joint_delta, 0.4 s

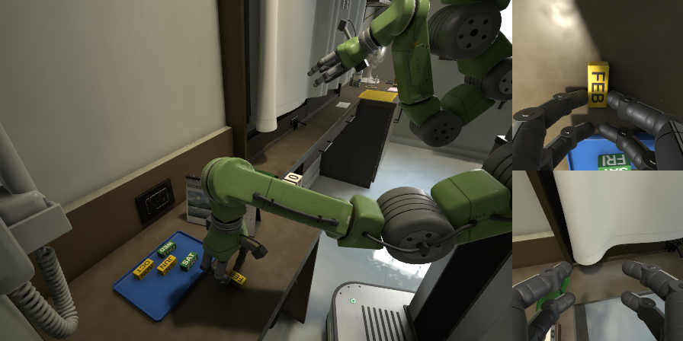R joints -8 -54 81 129 96 139 -128, 381 -279 358, 68 -39 -62, -50 -86 0, 50, tips 19 -33 146, 18 33 146, -18 33 146, -18 -33 147. L joints 3 1 43 63 139 126 22, 557 205 23, 11 -5 -99, 37 93 0, 15, tips 18 15 147, 18 -16 147, -18 -10 145, -18 9 144. Torso joints 646. Camera 413 555 505, 17 -84 -51, -98 -20 0

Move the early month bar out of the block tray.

R500500500500500500500499t500499500i500500500m500500500r500500500 L500500500499500501499498t500500500i500501499m500499500r500501501
